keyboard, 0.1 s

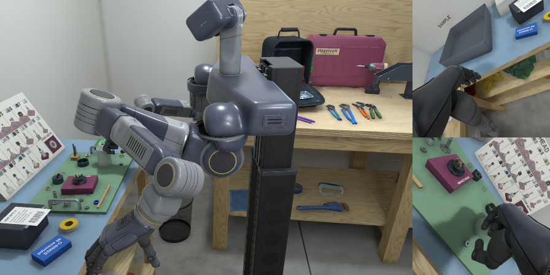R -355 632 1203, -6 99 14, -97 -3 -25, 10, tips 17 29 106, 18 65 108, 7 44 74, -10 41 66, -21 39 59. L -160 516 505, 0 100 0, 100 0 9, 96, tips 15 12 123, 21 -106 124, 4 -106 125, -13 -107 122, -28 -104 102. Base. Camera 699, 0 42 91, 100 -1 0

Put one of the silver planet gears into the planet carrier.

R> d2 f5 w2 x1
